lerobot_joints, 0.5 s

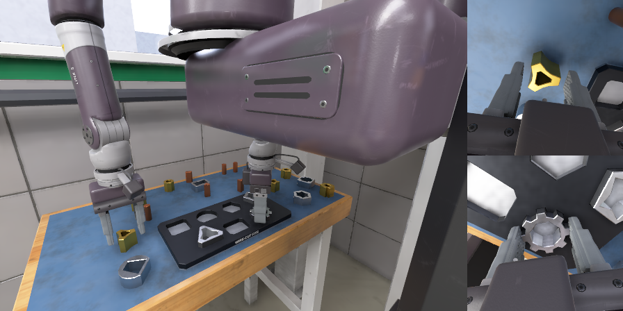R joints -46 37 71 79 1 -6 1, 225 -18 830, -1 -1 -100, 70 -71 0, 57. L joints 20 57 32 100 1 -9 -21, 327 289 837, -1 0 -100, 1 -100 0, 52. Torso joints 857. Base. Camera -139 320 1134, 78 -55 -29, -57 -82 -1
{"right_j1.pos": -46.2, "right_j2.pos": 36.5, "right_j3.pos": 71.2, "right_j4.pos": 78.9, "right_j5.pos": 0.9, "right_j6.pos": -5.9, "right_j7.pos": 0.7, "right_grip.pos": 60, "left_j1.pos": 20.3, "left_j2.pos": 57.2, "left_j3.pos": 32.0, "left_j4.pos": 99.7, "left_j5.pos": 1.3, "left_j6.pos": -8.7, "left_j7.pos": -20.9, "left_grip.pos": 55, "t1.pos": 857.4, "forward.pos": 0.0, "left.pos": 0.0, "turn_left.pos": 0.0}

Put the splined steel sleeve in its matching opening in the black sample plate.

{"right_j1.pos": -46.2, "right_j2.pos": 37.0, "right_j3.pos": 71.1, "right_j4.pos": 78.5, "right_j5.pos": 1.0, "right_j6.pos": -5.8, "right_j7.pos": 0.6, "right_grip.pos": 76, "left_j1.pos": 20.4, "left_j2.pos": 57.4, "left_j3.pos": 32.0, "left_j4.pos": 99.5, "left_j5.pos": 0.9, "left_j6.pos": -8.6, "left_j7.pos": -20.8, "left_grip.pos": 15, "t1.pos": 857.3, "forward.pos": 0.1, "left.pos": 0.1, "turn_left.pos": 0.0}
